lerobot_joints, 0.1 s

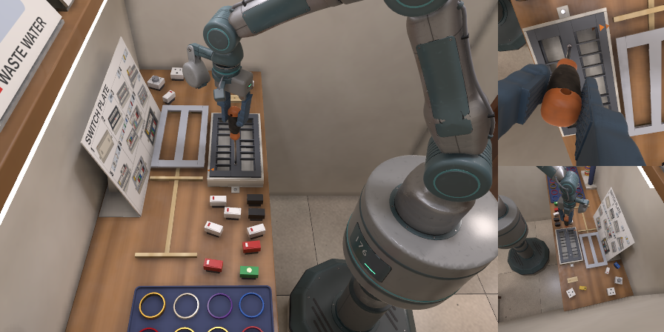R joints 47 25 100 -3 55 97, 390 -404 1072, -3 -3 -100, 60 -80 0, 31. Torso joints 226. Base. Camera 666 271 1731, -29 -58 -76, -91 42 4
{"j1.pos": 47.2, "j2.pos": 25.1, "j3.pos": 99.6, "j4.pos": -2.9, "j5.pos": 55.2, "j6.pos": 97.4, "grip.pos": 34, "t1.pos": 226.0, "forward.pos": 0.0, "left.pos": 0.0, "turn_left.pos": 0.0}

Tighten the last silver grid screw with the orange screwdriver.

{"j1.pos": 47.0, "j2.pos": 24.6, "j3.pos": 99.5, "j4.pos": -3.2, "j5.pos": 55.7, "j6.pos": 97.6, "grip.pos": 0, "t1.pos": 226.0, "forward.pos": 0.0, "left.pos": 0.0, "turn_left.pos": 0.0}
